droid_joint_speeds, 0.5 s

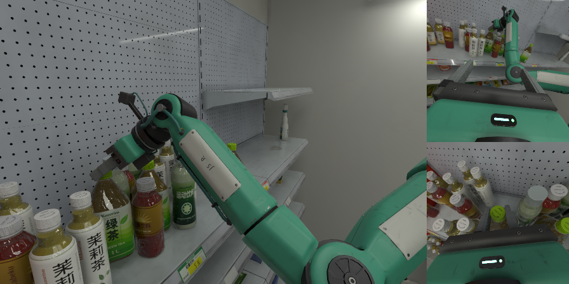R joints 72 -15 46 86 144 79 -29, 796 -461 234, 76 -28 -59, -35 -94 0, 32. L joints 39 18 -15 132 -111 72 5, 503 38 268, 39 -91 -14, -91 -40 11, 110. Torso joints 870. Camera 667 63 415, -22 -95 -24, -97 23 -1

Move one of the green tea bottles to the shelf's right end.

[0.27, 0.07, -0.06, -0.15, -0.13, 0.15, 0.06, 1.00, 0.00, 0.00, 0.00, 0.00, 0.00, 0.00, 0.00, 0.00, 0.000]
